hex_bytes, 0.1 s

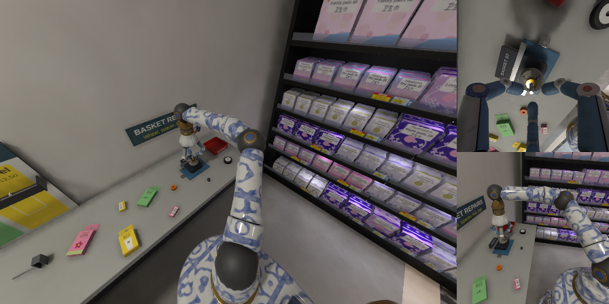R -189 547 590, 0 100 1, 62 0 -78, 32, tips 0 -24 132, 21 12 132, -21 12 133. Base. Camera 651, 0 66 75, 100 0 0

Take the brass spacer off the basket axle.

80280087C800800800C58800800800800800800800800800800800800
